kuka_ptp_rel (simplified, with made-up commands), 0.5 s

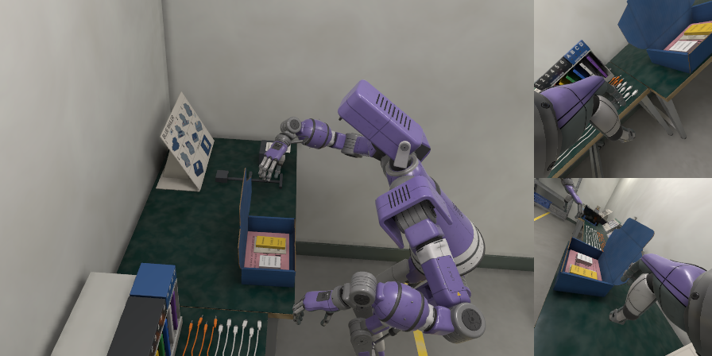R joints 55 55 -10 99 104 -71 -49, 509 -248 955, 17 33 -93, 41 83 37, 66, tips 15 6 125, 21 87 126, 4 87 125, -12 88 122. L joints -13 51 51 132 72 -68 -5, 356 389 910, 9 -2 -100, -97 23 -9, 52, tips 15 -13 125, 21 -80 125, 4 -80 125, -12 -81 122. Torso joints 393. Base. Camera 481 1329 2065, 2 -82 -58, -100 -6 4

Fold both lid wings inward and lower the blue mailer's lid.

R: PTP_REL {A1 -0.29, A2 0.19, A3 0.20, A4 0.49, A5 0.04, A6 0.16, A7 0.22}
R: GRIP(65.6)
L: PTP_REL {A1 -0.16, A2 -0.32, A3 0.35, A4 0.08, A5 0.20, A6 -0.08, A7 -0.32}
L: GRIP(51.1)
SET_base({forward -17.8, left 12.0, turn_left -0.01})
